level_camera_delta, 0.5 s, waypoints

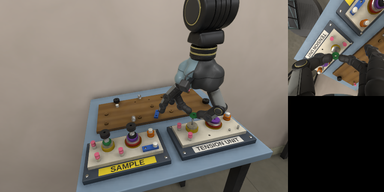R 127 295 381, -3 100 2, -76 -4 65, 15, tips 0 -21 158, 30 95 176, 0 17 160, -30 95 176. Base. Camera 382, -4 50 87, 100 8 0

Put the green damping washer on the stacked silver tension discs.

R499504501500500500486t500505498i500501500m500493496r500500500
